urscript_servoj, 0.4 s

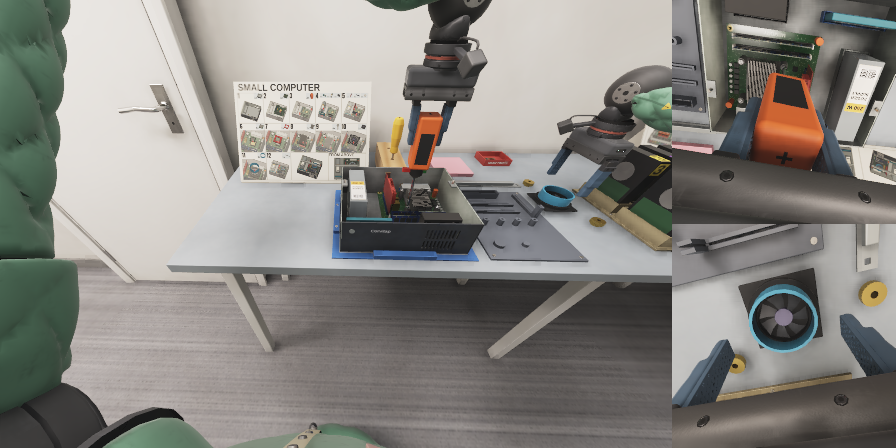R joints 102 69 -92 98 -85 98 -67, 752 -524 81, 0 0 -100, 99 12 0, 100. L joints 133 18 -111 106 129 -76 77, 621 -101 220, 0 -1 -100, -2 100 -1, 42. Torso joints 448. Base. Camera 143 8 394, 74 11 -67, 15 -99 -1
servoj([1.7793, 1.1995, -1.6129, 1.7145, -1.4801, 1.7058, -1.1764]) # right
rq_move(23) # right
servoj([2.3267, 0.3069, -1.9294, 1.8447, 2.2517, -1.3219, 1.3362]) # left
rq_move(158) # left
set_torso([0.448])
set_base([0.000, 0.000, 0.0000])

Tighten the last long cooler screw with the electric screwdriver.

servoj([1.7764, 1.1999, -1.6136, 1.7161, -1.4814, 1.7025, -1.1753]) # right
servoj([2.3231, 0.3069, -1.9320, 1.8525, 2.2407, -1.3137, 1.3295]) # left
rq_move(182) # left
set_base([0.000, 0.000, -0.0004])
